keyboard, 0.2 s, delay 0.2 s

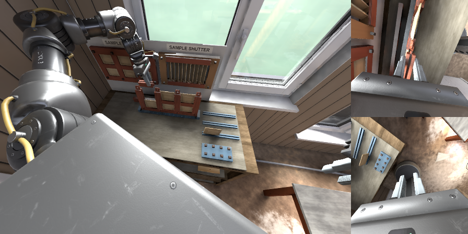R 400 317 53, 0 100 0, 63 0 -78, 22. L -151 434 557, 20 98 -4, -16 -1 -99, 21. Base. Head 34 54. Camera 708, 0 81 58, 100 0 0

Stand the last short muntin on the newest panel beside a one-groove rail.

L> f15 x21
